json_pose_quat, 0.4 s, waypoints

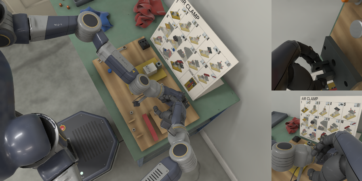R 455 -223 271, -25 73 -64, 95 32 0, 26, tips 15 26 124, 24 67 125, 7 67 125, -10 40 66, -21 39 60. L 592 -194 96, 72 14 -68, -19 98 0, 29, tips 17 -26 124, 24 -70 125, 7 -70 125, -10 -41 58, -21 -41 52. Base. Camera 267 -411 1049, 16 33 -93, 88 -48 -2
{"right": {"position": [0.455, -0.223, 0.271], "rotation": [0.344, -0.527, -0.737, -0.247], "gripper": 0.026, "thumb": [0.015, 0.026, 0.124], "index": [0.024, 0.067, 0.125], "middle": [0.007, 0.067, 0.125], "ring": [-0.010, 0.040, 0.066], "little": [-0.021, 0.039, 0.060]}, "left": {"position": [0.592, -0.194, 0.096], "rotation": [0.400, -0.086, 0.912, 0.037], "gripper": 0.029, "thumb": [0.017, -0.026, 0.124], "index": [0.024, -0.070, 0.125], "middle": [0.007, -0.070, 0.125], "ring": [-0.010, -0.041, 0.058], "little": [-0.021, -0.041, 0.052]}, "base": [0.000, 0.000, 0.000]}

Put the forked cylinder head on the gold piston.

{"right": {"position": [0.454, -0.223, 0.272], "index": [0.025, 0.067, 0.125], "middle": [0.007, 0.068, 0.125], "little": [-0.021, 0.039, 0.059]}, "left": {"position": [0.562, -0.133, 0.167], "rotation": [0.402, -0.060, 0.913, 0.029], "gripper": 0.014, "thumb": [0.020, -0.066, 0.106], "index": [0.021, -0.047, 0.117], "middle": [0.005, -0.047, 0.115], "ring": [-0.010, -0.042, 0.056], "little": [-0.021, -0.042, 0.052]}}
